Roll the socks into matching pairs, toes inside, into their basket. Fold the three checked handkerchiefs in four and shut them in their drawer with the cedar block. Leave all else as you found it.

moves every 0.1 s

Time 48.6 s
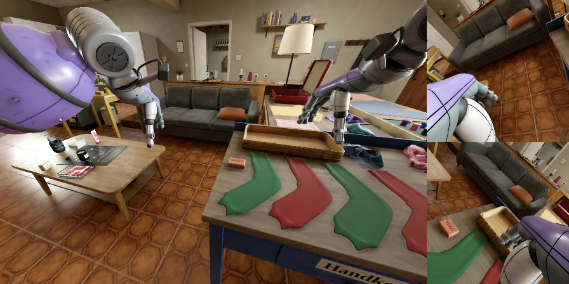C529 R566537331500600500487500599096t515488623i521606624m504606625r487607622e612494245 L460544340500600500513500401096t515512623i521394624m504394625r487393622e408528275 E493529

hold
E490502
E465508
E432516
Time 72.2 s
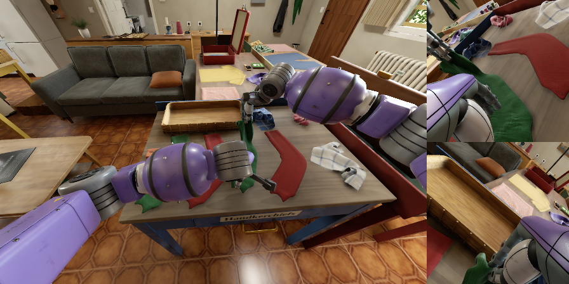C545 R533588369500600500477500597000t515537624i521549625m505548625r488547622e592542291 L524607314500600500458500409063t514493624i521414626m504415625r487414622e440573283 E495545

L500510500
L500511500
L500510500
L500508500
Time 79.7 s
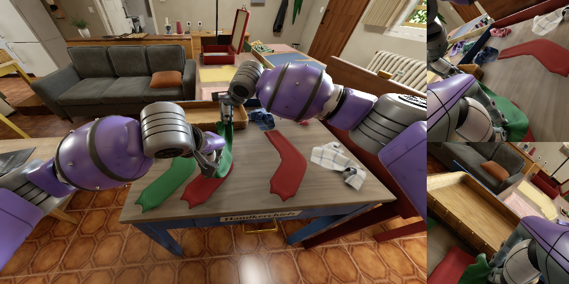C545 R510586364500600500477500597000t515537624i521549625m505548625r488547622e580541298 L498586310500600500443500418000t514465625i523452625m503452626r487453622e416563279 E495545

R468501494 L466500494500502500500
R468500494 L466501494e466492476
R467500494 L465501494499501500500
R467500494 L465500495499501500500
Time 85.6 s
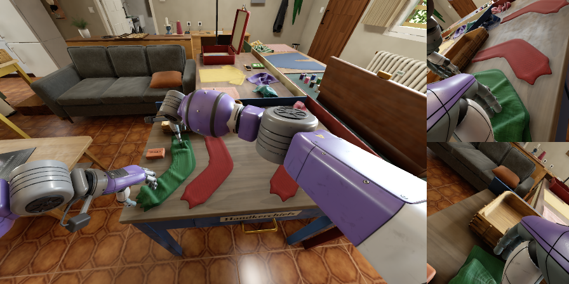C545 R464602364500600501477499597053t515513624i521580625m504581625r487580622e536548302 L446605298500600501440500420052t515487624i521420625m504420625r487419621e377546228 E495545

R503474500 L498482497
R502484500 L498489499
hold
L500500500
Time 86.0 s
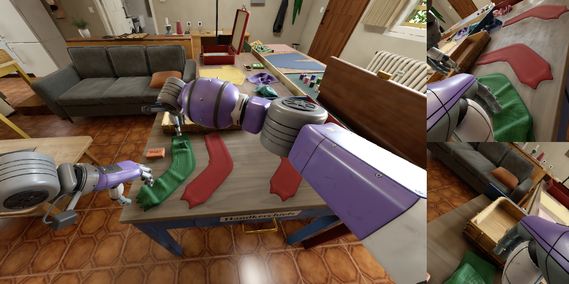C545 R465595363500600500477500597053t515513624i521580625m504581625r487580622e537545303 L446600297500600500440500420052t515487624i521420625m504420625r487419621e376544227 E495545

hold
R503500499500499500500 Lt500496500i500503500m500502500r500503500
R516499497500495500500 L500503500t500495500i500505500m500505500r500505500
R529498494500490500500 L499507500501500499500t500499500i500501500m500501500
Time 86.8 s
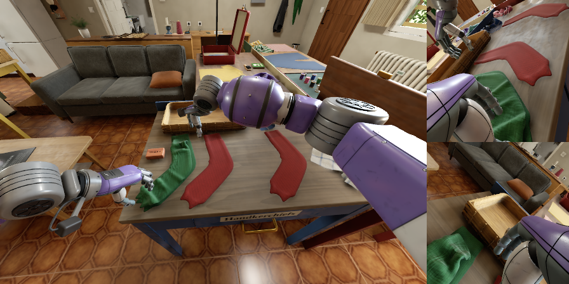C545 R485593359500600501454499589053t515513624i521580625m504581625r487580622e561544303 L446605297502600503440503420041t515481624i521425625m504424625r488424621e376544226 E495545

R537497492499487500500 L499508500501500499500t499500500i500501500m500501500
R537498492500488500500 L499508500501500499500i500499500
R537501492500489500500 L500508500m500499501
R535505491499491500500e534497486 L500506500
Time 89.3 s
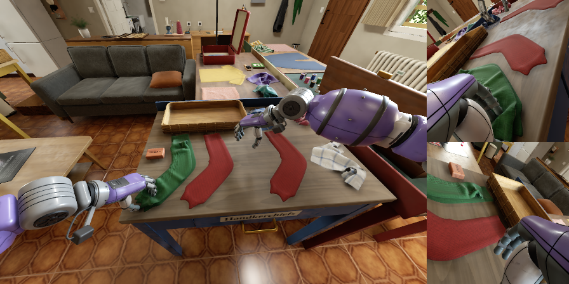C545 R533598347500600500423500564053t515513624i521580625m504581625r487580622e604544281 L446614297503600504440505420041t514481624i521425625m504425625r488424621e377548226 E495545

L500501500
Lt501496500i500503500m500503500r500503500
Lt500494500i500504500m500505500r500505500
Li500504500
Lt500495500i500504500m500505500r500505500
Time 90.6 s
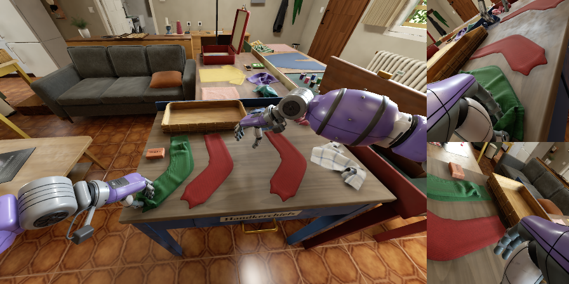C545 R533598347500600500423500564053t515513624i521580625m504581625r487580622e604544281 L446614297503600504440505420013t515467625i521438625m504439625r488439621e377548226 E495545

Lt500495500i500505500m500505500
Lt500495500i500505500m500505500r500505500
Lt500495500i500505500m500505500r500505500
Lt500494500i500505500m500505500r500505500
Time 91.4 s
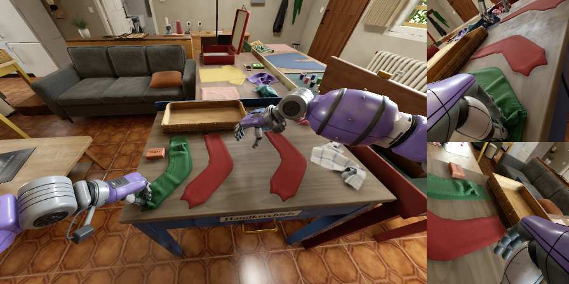C545 R533598347500600500423500564053t515513624i521580625m504581625r487580622e604544281 L446613297503600505440506420000t515461626i521445627m504447627r487451622e377548226 E495545

Lt501491497i500506498m500504498
Lt501483494i499509496m500506497
Lt502476492i499512495m501508497
Lt502476491
hold
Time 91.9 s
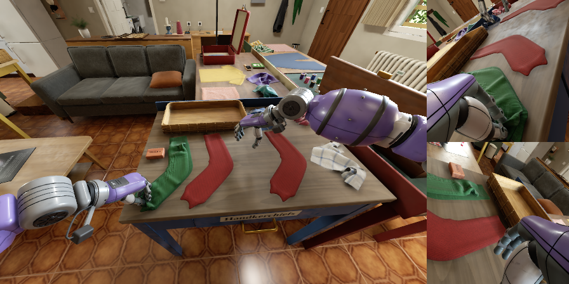C545 R533598347500600500423500564053t515513624i521580625m504581625r487580622e604544281 L446613297503600505440505420000t515461626i522446626m505447627r487453622e377547226 E495545

hold
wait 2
L500500500499500500500
L500497500498500501500
L500495501498500501500m500509496
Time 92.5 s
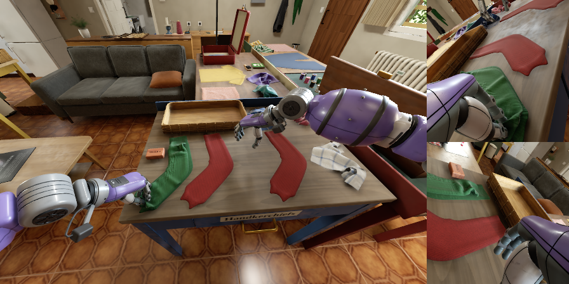C545 R533598347500600500423500564053t515513624i521580625m504581625r487580622e604544281 L445613297502600503440503420000t515461626i522446626m505446627r487453622e377547226 E495545

L501493501498500501500
L501493501498500502500
L501493502498500502500
L501492504496500503500e502501511
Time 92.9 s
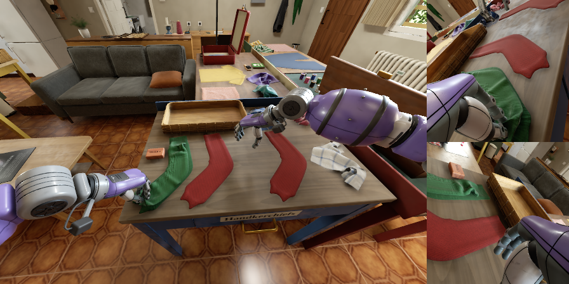C545 R533598347500600500423500564053t515513624i521580625m504581625r487580622e604544281 L446610297500600499440499420000t515461626i522446626m504447627r487453622e377548228 E495545

L503492505494500505500
L504492506493500506500
L504492505492500505500
L504491505492500505500
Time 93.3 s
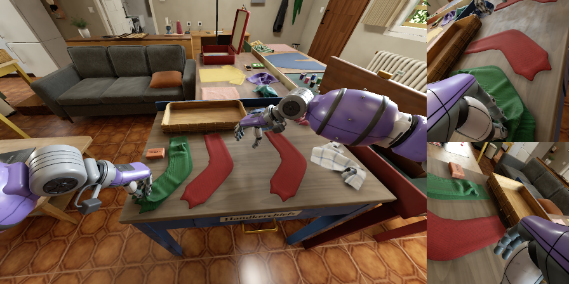C545 R533598347500600500423500564053t515513624i521580625m504581625r487580622e604544281 L447606299492599488441486421000t515460626i523446626m504447627r487453622e379551236 E495545

L504492505493500505500
L502495503496500504500
hold
hold
hold
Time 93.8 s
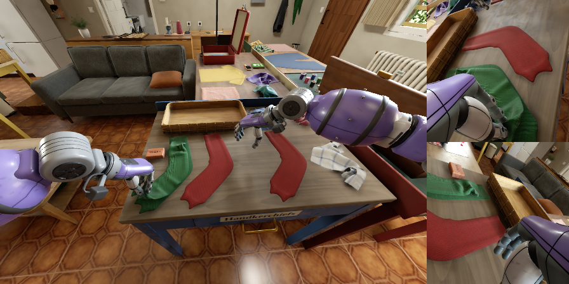C545 R533598347500600500423500564053t515513624i521580625m504581625r487580622e604544281 L447604300487598483442479422000t515460626i523446626m504447627r487453622e382553242 E495545

hold
hold
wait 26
L503500503495500503500
L505500506491500506500
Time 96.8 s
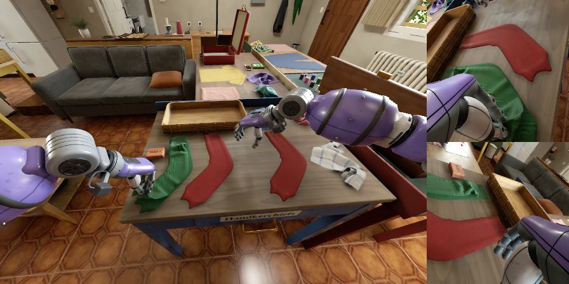C545 R533598348500600500423500564053t515513624i521580625m504581625r487580622e604544281 L448604301485596479442474423000t515460626i523446626m504447627r487453622e383554244 E495545

L505500508490500508500
L505499507490500508500
L505499507489500508500
L505500507489500508500
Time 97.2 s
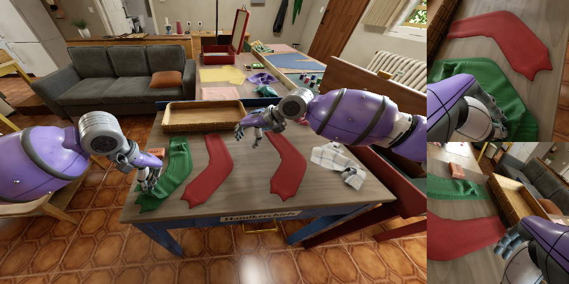C545 R533598347500600500423500564053t515513624i521580625m504581625r487580622e604544281 L450604303475590465446457428000t515460626i523446626m504447627r487453622e390557257 E495545

L505500507490500508500
L505500506490500509500
L506502507489500509500
L506506508488500509500
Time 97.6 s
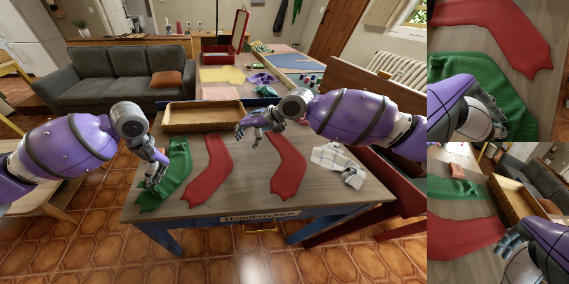C545 R533598347500600500423500564053t515513624i521580625m504581625r487580622e604544281 L451604305464580451453439436000t515460626i523446626m504447627r487453622e399558268 E495545

L506507508488500509500e524496525
L506507507488500509500e523490525
L506506507488500509500e524489524
L505506507488501509500e525490522
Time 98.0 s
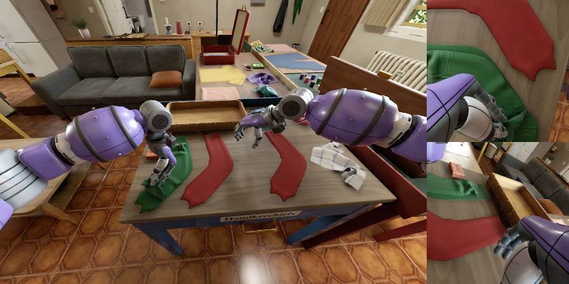C545 R533599347500600500423500564053t515513624i521580625m504581625r487580622e604544281 L454606308453561436463421451000t515460625i523446626m504447627r487453622e409555278 E495545

L504506507492501507500e520493516
L504506505495500505500e515495511
L503507504496500503500e513496509
R500500500 L503506503496500503500e512497507
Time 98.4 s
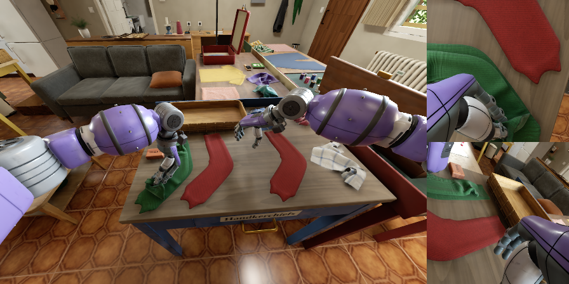C545 R533598348500600500423500564053t515513624i521580625m504581625r487580622e604544281 L455609310449551431469414459000t515460625i523446626m504447627r487453622e417553284 E495545

L502504502
hold
hold
hold
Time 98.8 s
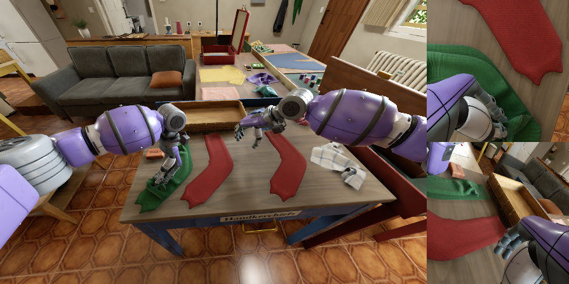C545 R533599348500600500423500564053t515513624i521580625m504581625r487580622e604544281 L455610310448550431470414460000t515460625i523446626m504447627r487453622e419553285 E495545

L500499501t501481493i498510496m500506496r500498500
Lt500495497i498500498m500497498r500491500e500494502
L500498501t500511499i499486500m500486499r499481501
L500498500t500517499i499484499m500484499r499480500e500493502
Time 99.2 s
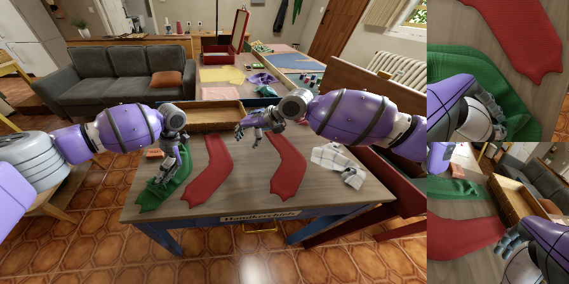C545 R533599347500600500423500564053t515513624i521580625m504581625r487580622e604544281 L455609311448550431470414460002t515460624i521443626m504442625r487445622e419551286 E495545

L500498500t500519500i500485500m500486500r500486500e500494502
L501498501t500511500i500494500r501492499
Lt500503500m500494500
L501498501m500494501
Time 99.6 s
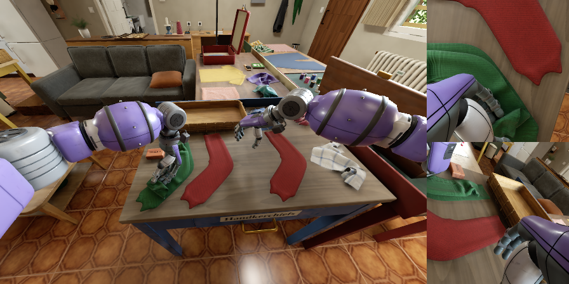C545 R533599348500600500423500564053t515513624i521580625m504581625r487580622e604544281 L456608311448550431470414459031t515477624i521430626m504432625r488430621e419549286 E495545

L502495502501500499500
L503492504502500498500
L503491505503500498500m501498500
L503490505503500498500m500502500
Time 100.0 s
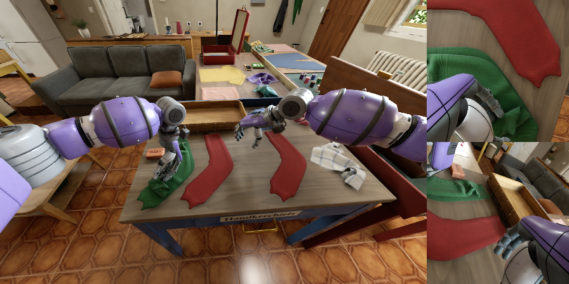C545 R533599347500600500423500564053t515513624i521580625m504581625r487580622e604544281 L457605313450554433468416456033t515476624i521430626m504427625r488429621e418548286 E495545

L503490504503500498500m500503500
L503491503503500497500
L500492500506500495500
L497493496510500493500
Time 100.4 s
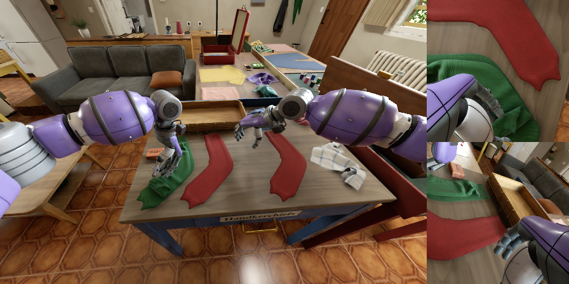C545 R533599347500600500423500564053t515513624i521580625m504581625r487580622e604544281 L457601313453562437463422450031t515476624i521430626m504430626r488429621e415546285 E495545

L495493494511500491500
L495493493511500491500
L495493493511500491500
L495493493511500491500
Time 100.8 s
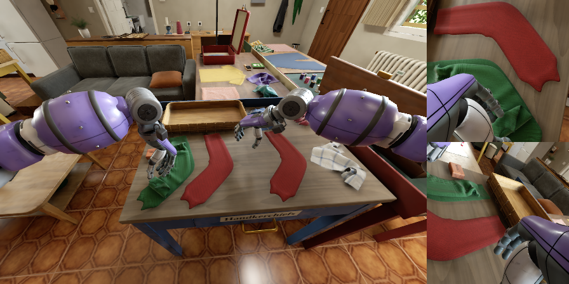C545 R533599347500600500423500564053t515513624i521580625m504581625r487580622e604544281 L456599311462578450453437438031t515476624i521430626m504430626r488429621e404545277 E495545

L495494493511499491500
L495494494511499492500
L497496496506500495500
L499499498
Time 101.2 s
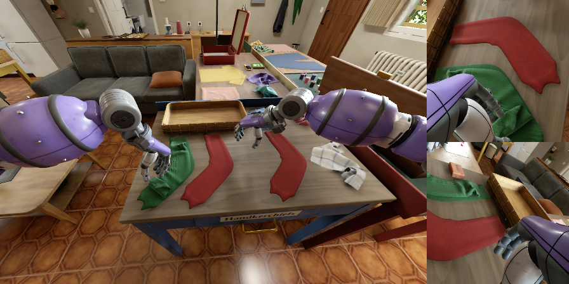C545 R533599348500600500423500564053t515513624i521580625m504581625r487580622e604544281 L455597309470587460448450431031t515476624i521430626m504430626r488429621e395545269 E495545

L500501500500500500500
hold
hold
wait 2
L496502496505500496500t500499500i500501500m500501500r500501500
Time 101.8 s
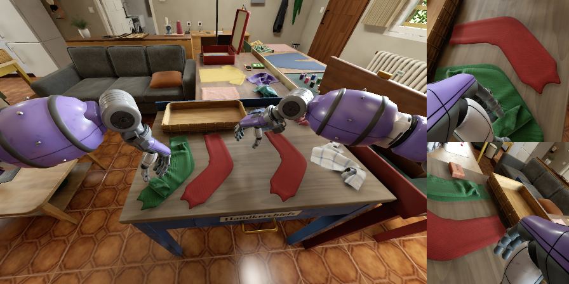C545 R533599348500600500423500564053t515513624i521580625m504581625r487580622e604544281 L454597309470587460448450431031t515476624i521430626m504430626r488429621e395545269 E495545

L493503491509500493500
L491503489511500492500
L491503489512500491500
L491504489512500491500
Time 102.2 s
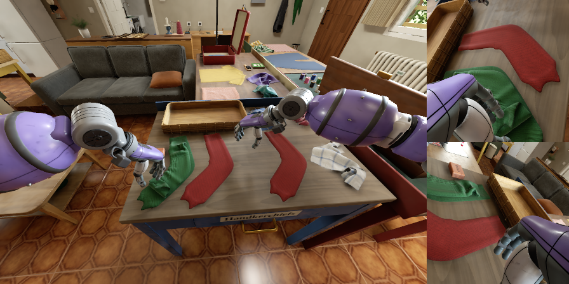C545 R533599348500600500423500564053t515513624i521580625m504581625r487580622e604544281 L452599306481595474443468424030t515476624i521431626m504431626r488430621e386546256 E495545

L491504489511500491500
L491504490511500491500
L492505490511500492500
L494509491509500493500
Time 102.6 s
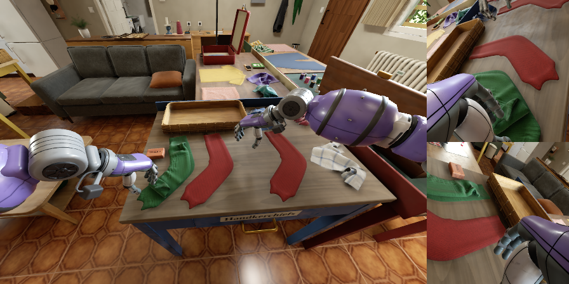C545 R533599348500600500423500564053t515513624i521580625m504581625r487580622e604544281 L448601302493599491440489420029t515475624i521431626m504431626r488430621e379544240 E495545

L495513493507500494500
L495515495506500495500
L495515495506500495500
L496515494506500495500
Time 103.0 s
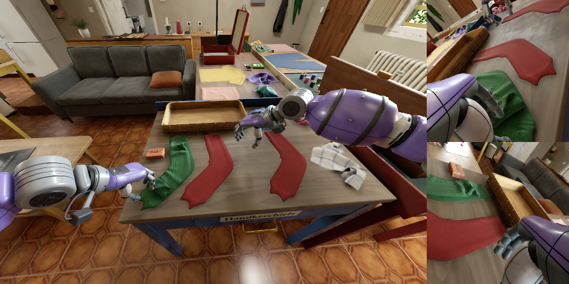C545 R533599347500600500423500564053t515513624i521580625m504581625r487580622e604544281 L446607300501600501440502420029t515475624i521431626m504431626r488430621e377543231 E495545

L496515494506500496500
L498511497
L499507499501500499500
L500506500
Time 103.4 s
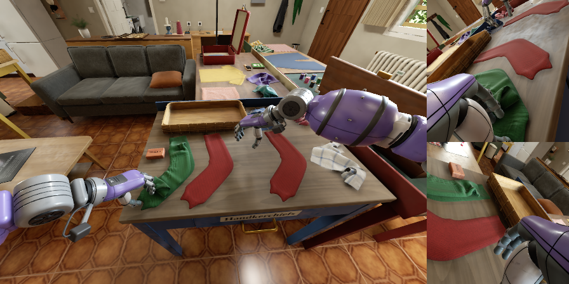C545 R533599348500600500423500564053t515513624i521580625m504581625r487580622e604544281 L446612298505600507440509420029t515475624i521431626m504431626r488430621e376543227 E495545

L500506500
L500506500
L500505500
hold
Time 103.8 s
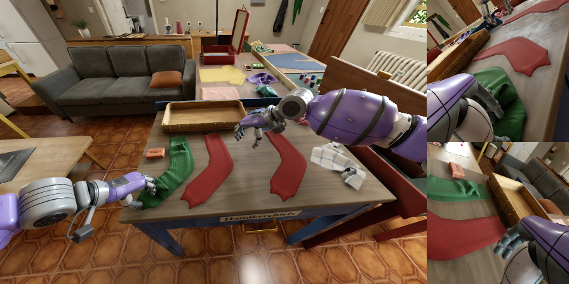C545 R533599348500600500423500564053t515513624i521580625m504581625r487580622e604544281 L446614298506600507440509420030t515476624i521431626m504431626r488430621e376544228 E495545

hold
hold
Lt500496500i500507500m500505500r500504500
hold
Lt500495500i500507500m500506500r500504500
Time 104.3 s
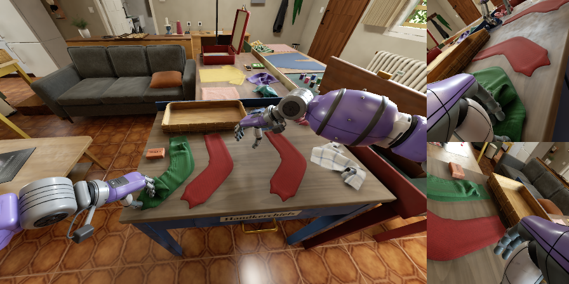C545 R533599348500600500423500564053t515513624i521580625m504581625r487580622e604544281 L446614298505600507440509420023t515474624i521437626m504435626r488434621e376544228 E495545

Lt500495500i500507500m500506500r500504500
Lt500495500i500507500m500506500r500504500
Lt500495500i500507500m500506500r500504500
Lt500494500i500508500m500506500r500504500
